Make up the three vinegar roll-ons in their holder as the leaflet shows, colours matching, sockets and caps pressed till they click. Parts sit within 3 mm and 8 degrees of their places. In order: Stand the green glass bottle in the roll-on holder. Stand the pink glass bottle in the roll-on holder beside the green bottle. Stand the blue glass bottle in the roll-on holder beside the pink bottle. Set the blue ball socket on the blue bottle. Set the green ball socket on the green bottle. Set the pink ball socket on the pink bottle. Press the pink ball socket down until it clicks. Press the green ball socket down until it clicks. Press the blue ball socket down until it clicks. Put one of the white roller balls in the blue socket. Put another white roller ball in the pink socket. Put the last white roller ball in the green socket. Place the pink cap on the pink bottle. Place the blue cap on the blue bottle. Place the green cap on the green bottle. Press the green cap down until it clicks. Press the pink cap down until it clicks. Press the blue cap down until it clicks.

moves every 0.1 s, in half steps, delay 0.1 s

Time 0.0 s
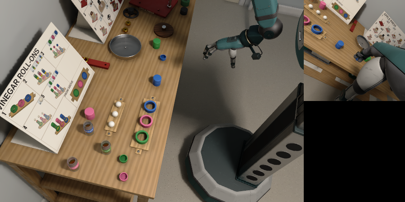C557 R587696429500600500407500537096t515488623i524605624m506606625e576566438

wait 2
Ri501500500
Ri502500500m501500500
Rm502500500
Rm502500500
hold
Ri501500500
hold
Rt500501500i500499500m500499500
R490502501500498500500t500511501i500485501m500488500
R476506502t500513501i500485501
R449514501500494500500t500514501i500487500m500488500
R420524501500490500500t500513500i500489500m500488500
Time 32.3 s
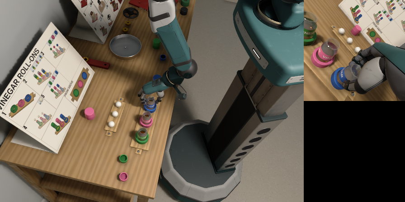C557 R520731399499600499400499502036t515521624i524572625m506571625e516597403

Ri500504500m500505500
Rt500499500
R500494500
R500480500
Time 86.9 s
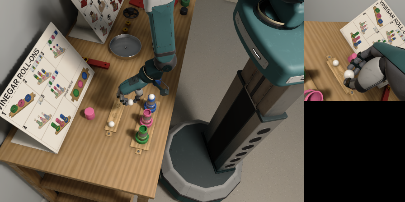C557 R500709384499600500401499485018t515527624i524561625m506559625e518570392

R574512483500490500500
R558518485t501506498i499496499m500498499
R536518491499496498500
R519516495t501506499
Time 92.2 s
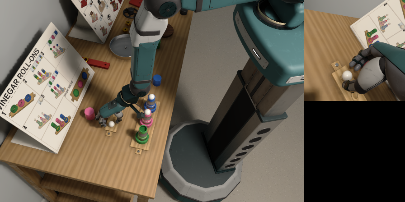C557 R480738376500600500402500481037t515521624i524573625m506573625e517598387

Rt500504500i500498500m500499500
Rt500499500i501500500m500501500
Rt500503500i500498500m500498500
Rt500504500i500495500m500496500
Rt500504500
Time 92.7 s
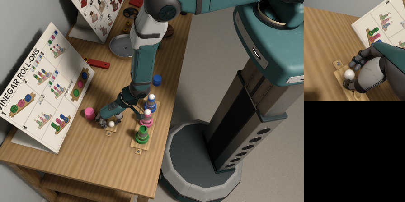C557 R480739376500600500402500481032t515524624i524571625m506572625e517599387

Rt500504500i500495500m500496500
Rt500498500i500495500m500496500
Rt500498500i500495500m500496500
Ri500495500m500496500
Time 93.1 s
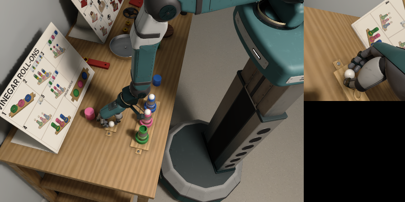C557 R480739376500600500402500481024t515527624i524565625m506567625e517599387

Ri500495500m500496500
Ri500499500m500496500
Rm500496500
Rm500496500
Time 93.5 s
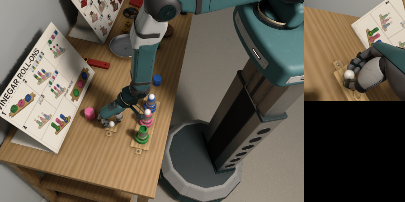C557 R480739376500600500402500481021t515525624i524561626m506562625e517599387

Rm500496500
Rt500504499i499497499m500500499
Rt500508499i499495499m500498499
Rt501512498i499493498m500496498
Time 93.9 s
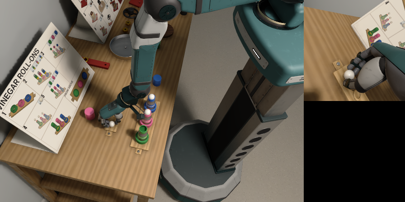C557 R480739376500600500402500481020t515525624i524561626m506560625e517599387

Rt501509498i499494498m500496498
Rt501506499i499495499m500497499
hold
hold
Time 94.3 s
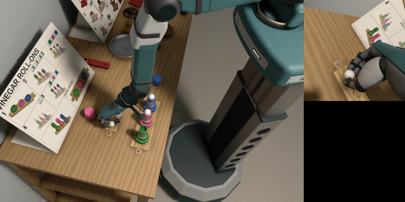C557 R480739376500600500402500481018t515527624i524561626m506560625e517599387

R501486502i499495498
R503466500
R506434498
R516412494500498500500
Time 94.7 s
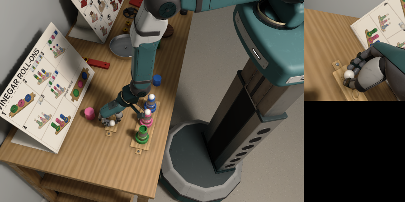C557 R480736376500600500402500481018t515527625i524560626m506559625e517596387

R535400489500496500500
R556404482500494500500t501509498
R572416474500490500500t501510497
R581434466502486499500i499495498m500497498
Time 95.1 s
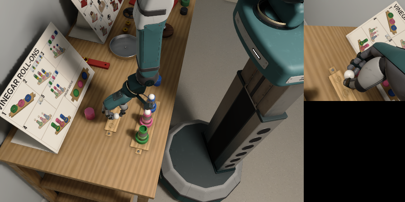C557 R487717374499600500402499478018t515527625i524560625m506559625e518577385

R586466462500484497500i499494498
R585494461500484497500m500496498
R571514464499486498500
R554520471500488500500t500506499i499496499m500498500
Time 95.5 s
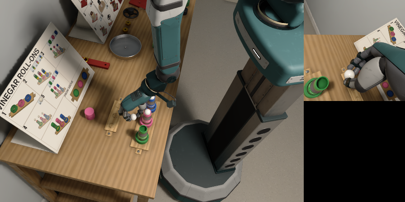C557 R503709367500600500405500468018t515527624i524560625m506560624e522568377

R533520480500492500500
R518516490500496500500
R506510495t501507499
hold
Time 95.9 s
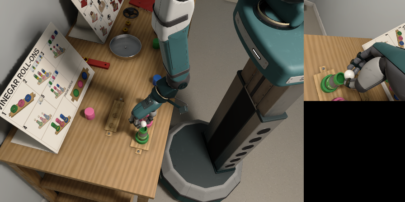C557 R511712363500600500407500462018t515527624i524561625m506560625e523573371

hold
hold
R500506500
R502514499
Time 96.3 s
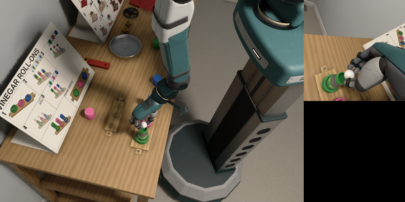C557 R511713362500600500407500462018t515527624i524561625m506560625e523574371

R500526497
R502532499
R500524500500500500500
R501514502
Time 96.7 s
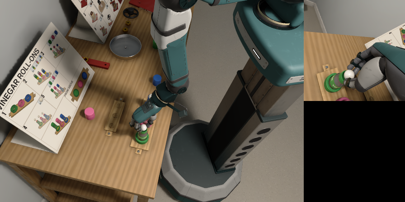C557 R512718362500600500407500462018t515527624i524561625m506560625e522578371

hold
hold
R500502500t501506498
Rt500502500i500499500m500499500
